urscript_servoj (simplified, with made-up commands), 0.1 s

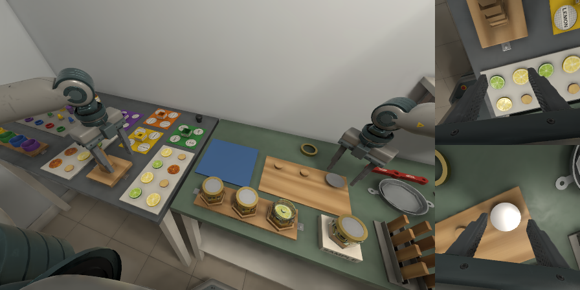R joints 101 41 -114 97 -84 72 -93, 630 -262 65, 0 0 -100, -56 -83 0, 72. L joints 99 90 -95 132 92 -92 126, 379 467 130, 0 0 -100, 99 -11 0, 74. Torso joints 707. Base. Head 20 45. Camera 131 29 585, 66 24 -71, 34 -94 0
right: servoj([1.7650, 0.7232, -1.9971, 1.6972, -1.4616, 1.2578, -1.6227])
right: rq_move(112)
left: servoj([1.7240, 1.5672, -1.6649, 2.3057, 1.6040, -1.6116, 2.1997])
left: rq_move(108)
set_torso([0.707])
set_base([0.000, 0.000, 0.0000])
set_head([0.3476, 0.7854])

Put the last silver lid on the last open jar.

right: servoj([1.7561, 0.7168, -1.9998, 1.6936, -1.4692, 1.2511, -1.6162])
set_base([0.000, 0.000, 0.0003])
